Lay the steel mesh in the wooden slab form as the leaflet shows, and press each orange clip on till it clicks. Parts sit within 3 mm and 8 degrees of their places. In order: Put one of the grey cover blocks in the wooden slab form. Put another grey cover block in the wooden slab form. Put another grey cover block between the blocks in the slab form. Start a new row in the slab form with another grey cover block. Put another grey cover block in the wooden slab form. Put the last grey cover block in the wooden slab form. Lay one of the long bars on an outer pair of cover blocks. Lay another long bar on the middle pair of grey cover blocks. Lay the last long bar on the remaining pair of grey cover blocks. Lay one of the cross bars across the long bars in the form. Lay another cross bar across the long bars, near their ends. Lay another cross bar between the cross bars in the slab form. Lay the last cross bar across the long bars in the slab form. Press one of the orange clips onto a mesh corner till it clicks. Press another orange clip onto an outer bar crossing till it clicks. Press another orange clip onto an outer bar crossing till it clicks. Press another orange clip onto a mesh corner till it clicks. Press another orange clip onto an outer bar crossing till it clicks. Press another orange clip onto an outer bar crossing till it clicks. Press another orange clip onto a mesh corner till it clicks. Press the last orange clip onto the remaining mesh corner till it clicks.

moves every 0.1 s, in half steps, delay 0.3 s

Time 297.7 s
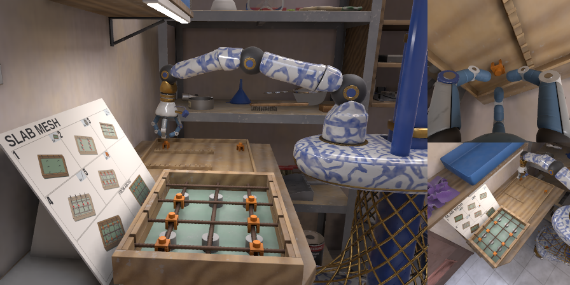C515 R453583580491599505413494451029t500477632i520512632m481511632e534506551

R500514500t500503500i496497500m504497500
Rt500503500i496497500
Rt500503500i496497500m504497500
Rt500504500i496498500m504498500
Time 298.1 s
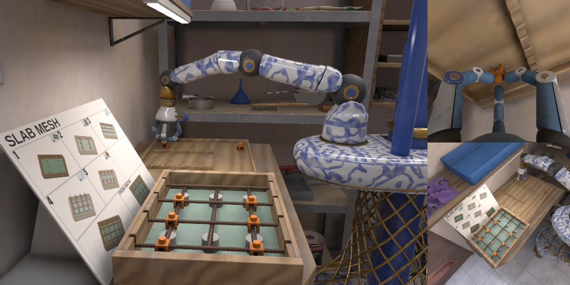C515 R453588580491599505413494451018t500483632i515509632m485509632e534508551

Rt500504500i496498500m504498500
Rt500499500i499500500m504498500
Rt500503497i494497496m505497496
Rt500511492i485491487m515491487
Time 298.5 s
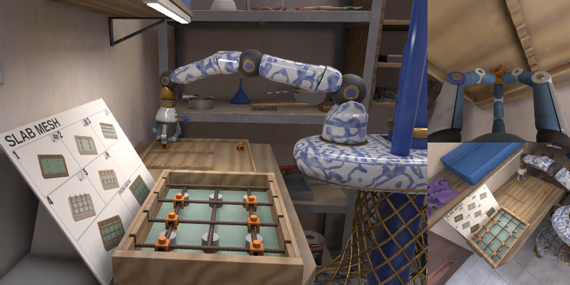C515 R453588580491599505413494451010t500487633i512507633m489506633e534508551

Rt500518486i477487477m522488477
Rt500519485i476486475m523487476
R502498499
R502480499
R504456495
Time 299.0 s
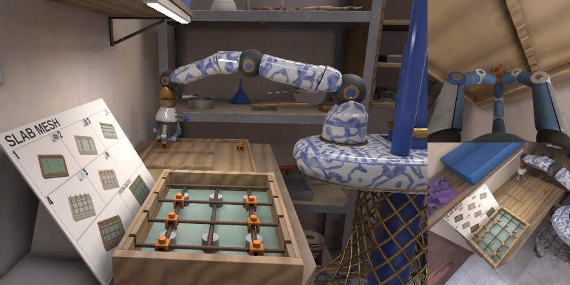C515 R453588580491599505413494451008t500487632i511506632m490506632e534508551

R510428482
R519412462
R534420437499498498500
R548440417
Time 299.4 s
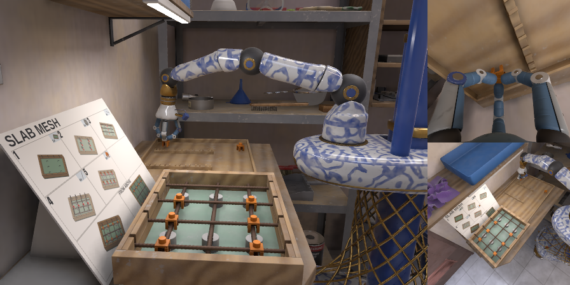C515 R453582579491599505413494452008t500488632i511507632m490506632e535502550

R557464397499498498500
R565484385499496498500
R568496381e549430430
R570498380501496497500
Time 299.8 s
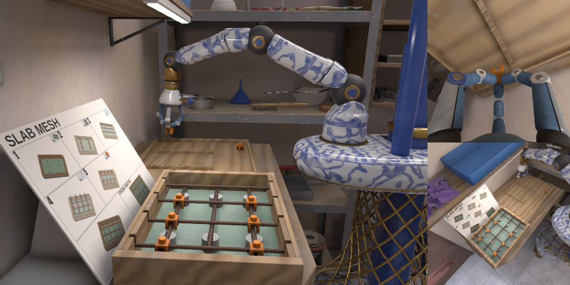C515 R461567565490599504413494451008t500488632i511507632m490506632e544481539

R567500379501496497500
R566500382499496498500
R566500382499496498500
R568500381
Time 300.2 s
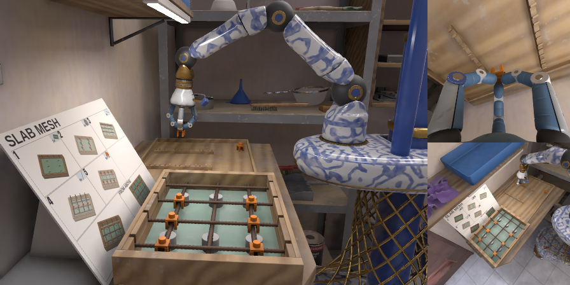C515 R475566541490599504415494448008t500488632i511507632m490506632e555468526

R568500381498496497500
R568500381
R569498383499496498500
R568500381501496497500
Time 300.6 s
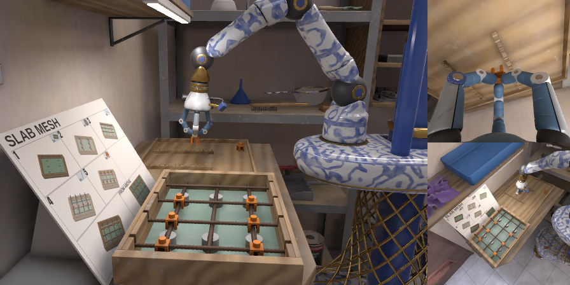C515 R489566516490599503416493447008t500488632i511506632m490506632e565460516

R567500384501496497500
R566500382499496498500i476485474m523487477
R567502384
R567506384499496498500
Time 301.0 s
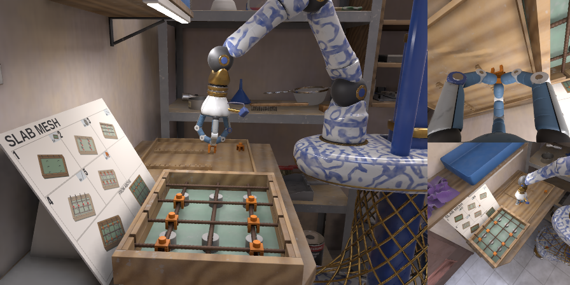C515 R503566492491600503417494444008t500488632i511506632m490506632e573457508

R562516394
R553528407
R536536436
R520538467
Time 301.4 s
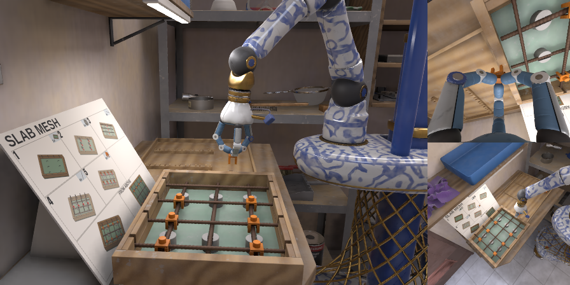C515 R517567467491600502419494442008t500488632i511506632m490506632e579458499

R507524489
hold
R500500500
hold
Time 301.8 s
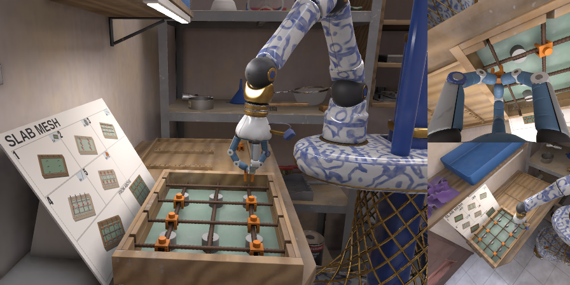C515 R523575456491600502419494442008t500488632i511506632m490506632e578461494

R498502501
R498512501500502500500
R497524502499504498500
R498528504e493514485
R499528503e495512484
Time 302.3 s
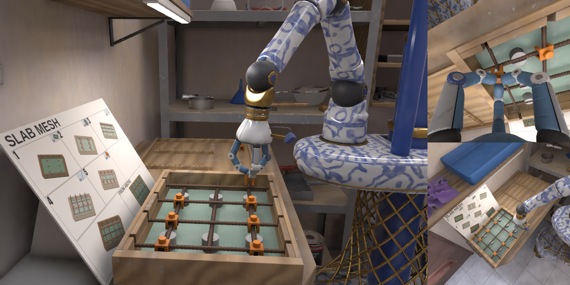C515 R523575456491600502419494442008t500488632i511506632m490506632e578462493

R502524499e494510490
R500520500
R498518501t500519484i476484474m522487479
R498522501
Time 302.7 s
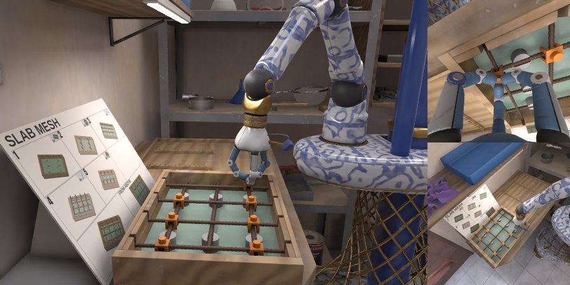C515 R523581456492600501418494443008t500488632i511506632m491505632e576464491

Ri475486475m523487477
R497518502
R497510502
R497500502
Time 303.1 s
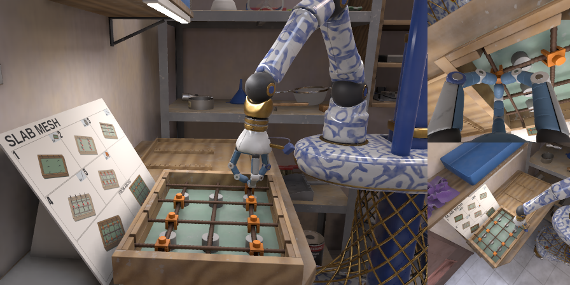C515 R523582456492600501418494443008t500487631i511506632m490506631e576464491

R497498502
hold
hold
R497500502t500510493i486492489m513493490
R497502502t500500499i499500500m501500500
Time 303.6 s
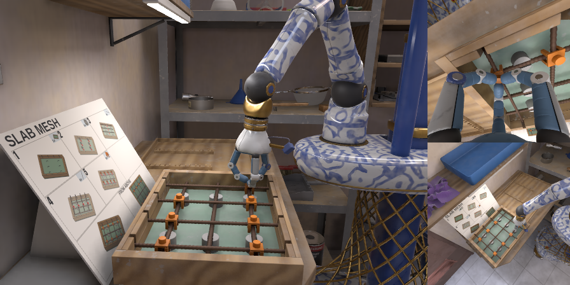C515 R523581456492600501418494443008t500487632i512506633m491505631e576464491

Rt500499500i501500500m499500500
Rt500498500i501501500m498501500
Rt500498500i502501500m497502500
R499498503t500497500i502502500m497502500
R499482506t500491501i507505500m492505501
R499464514t500492500i508506499m492505501
R498456546i506504499
R496460582i502502500
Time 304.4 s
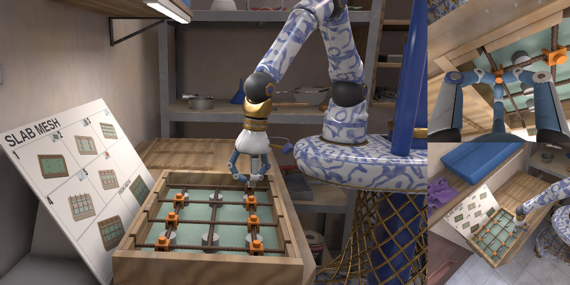C515 R523581456492600501418494443015t500484632i515507633m488507631e576464491

R495476614
R494490628501500497500
R493498633
R493500633501498497500i499499500
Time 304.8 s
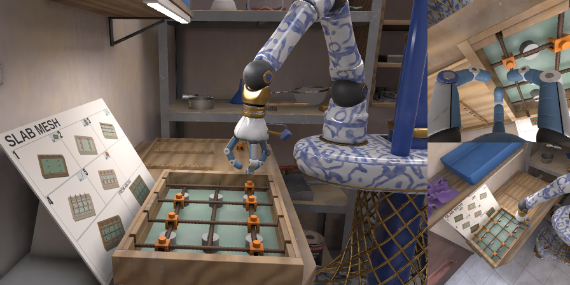C515 R522573468492600501418494443030t500477632i521512632m481511632e580457502

R494500635502498496500
R493500633502500496500
R491500635501500497500
R494500635501498497500
